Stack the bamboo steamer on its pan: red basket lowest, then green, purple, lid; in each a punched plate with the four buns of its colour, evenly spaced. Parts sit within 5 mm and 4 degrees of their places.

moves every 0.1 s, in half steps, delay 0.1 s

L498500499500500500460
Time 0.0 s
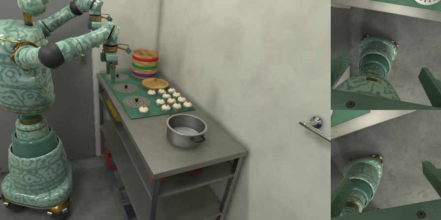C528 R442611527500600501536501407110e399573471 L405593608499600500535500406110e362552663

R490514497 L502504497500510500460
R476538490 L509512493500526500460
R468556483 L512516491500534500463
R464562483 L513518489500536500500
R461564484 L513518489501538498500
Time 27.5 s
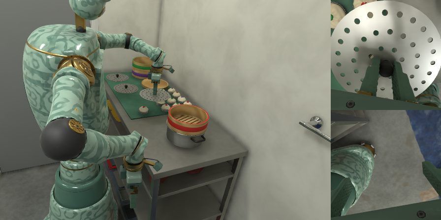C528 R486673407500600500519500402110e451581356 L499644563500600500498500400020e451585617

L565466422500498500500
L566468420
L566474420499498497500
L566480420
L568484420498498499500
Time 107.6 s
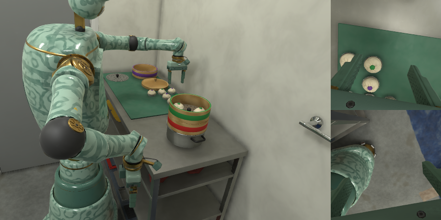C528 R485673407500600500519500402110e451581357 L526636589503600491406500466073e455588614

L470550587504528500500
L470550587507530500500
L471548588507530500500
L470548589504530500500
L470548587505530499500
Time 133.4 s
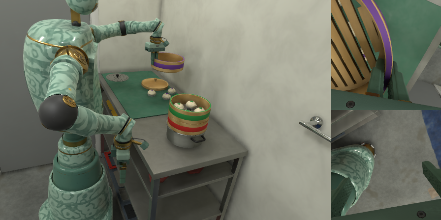C528 R472673434500600500519500402110e438581383 L493612599499600500415499447008e437573645

L527484400501518498500
L528490398499518497500
L529494399499520497500
L529496399499520497500e560500426
L529498396499520497500e556504421
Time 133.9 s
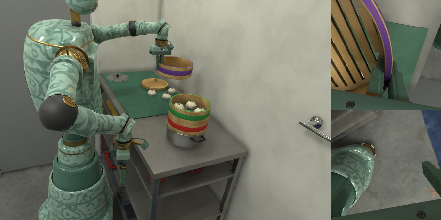C528 R472673434500600500519500402110e438581383 L501610570499600500407499464008e456568628

L529498396499520497500e553506415
L529498396499520497500
L529498399499518497500
L529498399499518497500
L529498399499520497500
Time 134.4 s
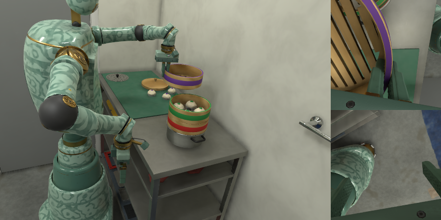C528 R472673434500600500519500402110e438581383 L509610542499600501402499482008e470569603

L530500397499520497500
L530508397498518496500
L525520415498516496500e502528406
L517538443499512497500
L511536469
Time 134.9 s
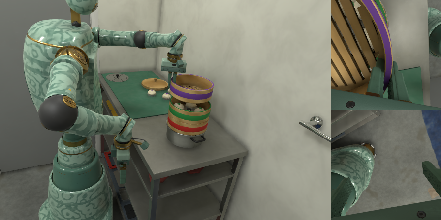C528 R472673434500600500519500402110e438581383 L517613515498600500400498500008e475571573

L504518489
L502502501498500496500
hold
L499500502
L500500500501500498500
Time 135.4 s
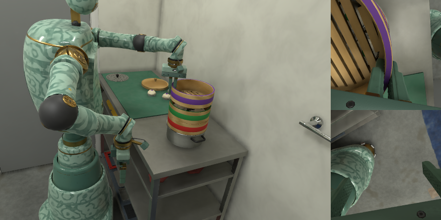C528 R472673434500600500519500402110e438581383 L518617513499600500400499501008e474575569

L499504502
L499512506
L499520509
L500520504499500497500
L500514500
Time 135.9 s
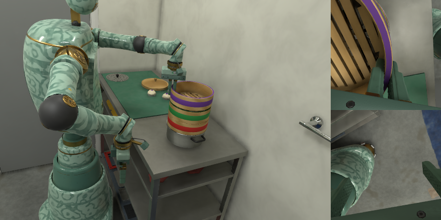C528 R472674434500600500519500402110e438581383 L518621514500600500400500501008e474577570

hold
hold
hold
L500498500500500500522
hold
hold
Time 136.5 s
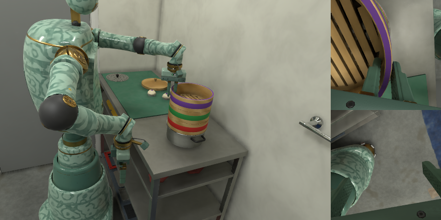C528 R472674434500600500519500402110e438581383 L518622514500600500400500501029e474579570

L499500502
L499478502
L499440502
L496410502
L493398508502498501500
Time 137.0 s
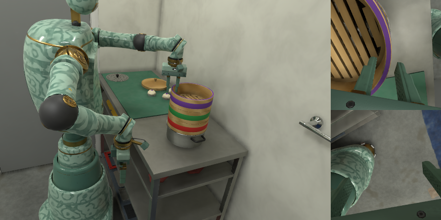C528 R472674434500600500519500402110e438581383 L518613514500600500400500501030e474575570

L490404524502494501500
L486414547500488500500
L481436572500482500500
L474464591500480500500
L471486601499478502500
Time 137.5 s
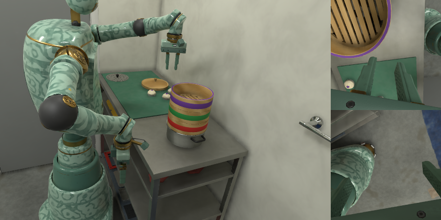C528 R472674434500600500519500402110e438581383 L514591526501600500400501491030e472557579

L471496604501474503500
L471500604501474503500e474498599
L467504603501476503500
L465510602501476503500
L463516601501476503500
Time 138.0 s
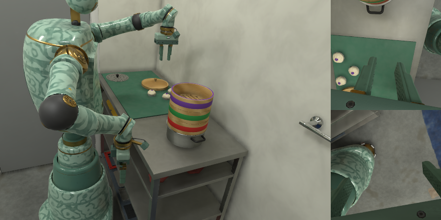C528 R472674434500600500519500402110e438580383 L506590554501600500405501468030e466555608

L461522598501476503500
L458528594501476503500
L453536591500476500500e442532579
L451544587500478500500
L450548584501478503500
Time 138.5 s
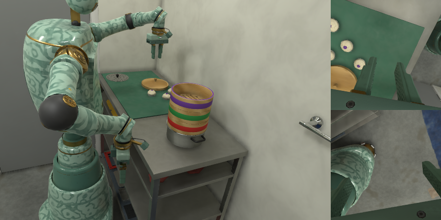C528 R472674434500600500519500402110e438581383 L494597580501600500415501447030e451559632

L449552579501478503500
L449554579500478500500
L449554579500478500500
L448552576501478503500
L448550576501478503500
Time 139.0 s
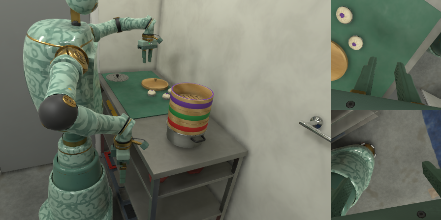C528 R472673434500600500519500402110e438581383 L480612602501600500428501431030e429569649

L450550577500480500500
L450550577500480500500
L450550577500478500500
L451550578500478500500
L451550575500480500500
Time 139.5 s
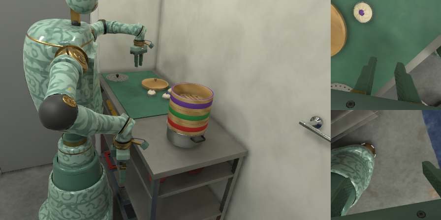C528 R472673434500600500519500402110e438581383 L465626624501600500444500417030e403576656

L451550575502480501500
L450550577502478501500
L451550578500478500500
L451550578500480500500
L450550577500480500500
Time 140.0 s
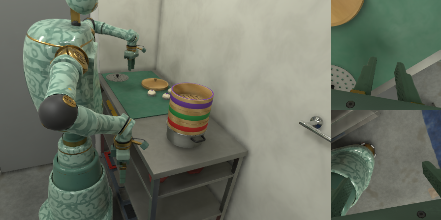C528 R472673434500600500519500402110e438581383 L451641645500600500462500407030e382576655

L450550577501478498500e458500489
L450550577501478498500e467502490
L451550578500480500500e476502493
L451550575500480500500
L452548574503478499500
